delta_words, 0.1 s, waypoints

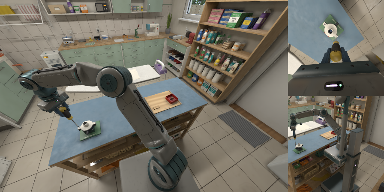R -454 448 331, -5 100 2, -27 0 -96, 31. Base. Head -18 44. Camera 709, 0 70 72, 100 0 0

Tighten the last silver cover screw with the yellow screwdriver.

R near 1 ccw 17 close 9 B500500500
